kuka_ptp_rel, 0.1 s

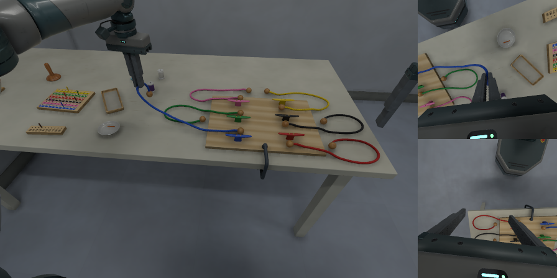R joints 105 51 -88 100 102 -102 51, 594 -315 243, 0 0 -100, 0 100 0, 128. L joints 101 46 -101 66 99 -90 19, 718 443 149, -1 0 -100, 0 100 0, 6. Torso joints 617. Camera 134 22 564, 67 19 -72, 27 -96 0

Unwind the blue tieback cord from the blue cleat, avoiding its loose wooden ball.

L: PTP_REL {A1 -1.41, A2 0.21, A3 0.14, A4 -0.02, A5 -0.50, A6 1.22, A7 -0.18}
L: GRIP(0.0)
